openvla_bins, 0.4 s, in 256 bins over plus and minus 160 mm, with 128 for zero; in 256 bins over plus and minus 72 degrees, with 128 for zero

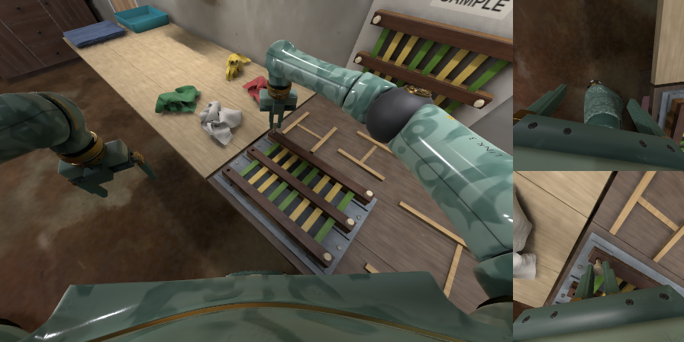R 67 -166 607, 1 53 85, 100 -2 -1, 16. L -333 32 443, 0 54 84, 91 -35 23, 110. Base. Camera 518, 0 -54 -84

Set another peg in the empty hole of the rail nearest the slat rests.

128 132 135 128 128 128 0 128 128 128 128 128 128 255 128 128 128
